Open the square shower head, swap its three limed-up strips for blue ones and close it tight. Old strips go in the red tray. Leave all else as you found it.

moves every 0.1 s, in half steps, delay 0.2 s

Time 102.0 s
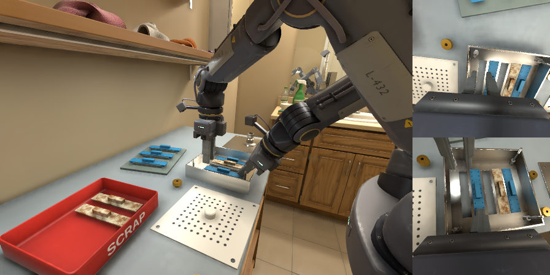C518 R531569376457580542549481585000e614472333 L512561383500600499542501591020e536470317

L555500544500504500500
L527500523
L510500507
hold
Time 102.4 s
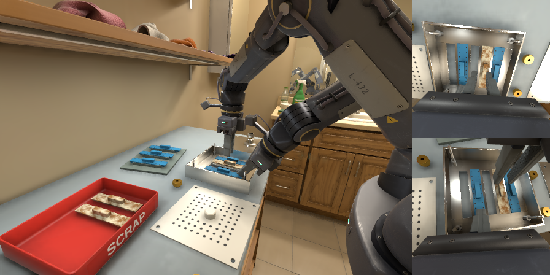C518 R531569376457580542549482585000e614472333 L526561394500600499545501590020e539471324

hold
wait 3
L500500500
hold
hold
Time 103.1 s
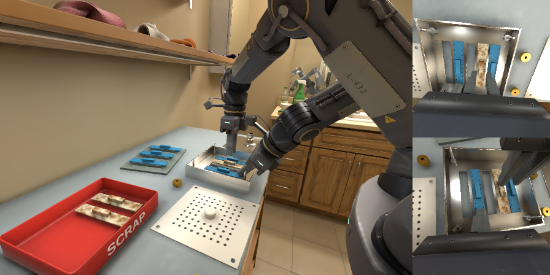C518 R531569376457580542549481585000e614472333 L526561394500600500544500590020e538471324

L500518500
L500534500
L500536500
L502528499
L500520500
